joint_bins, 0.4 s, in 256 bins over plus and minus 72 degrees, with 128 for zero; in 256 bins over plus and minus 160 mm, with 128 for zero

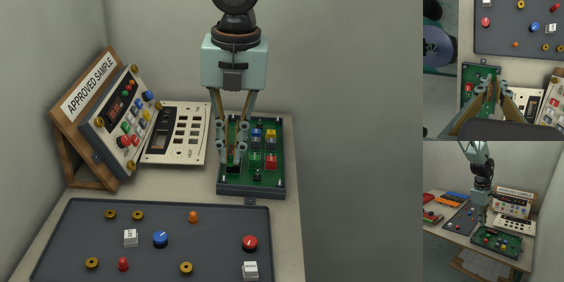R joints 4 37 110 2 33 -96, 749 -47 98, 0 2 -100, 100 0 0, 12. Torso joints 145. Base. Camera 707 673 604, 10 -83 -56, -99 -12 0

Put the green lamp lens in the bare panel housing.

141 129 125 128 130 114 0 128 128 128 128
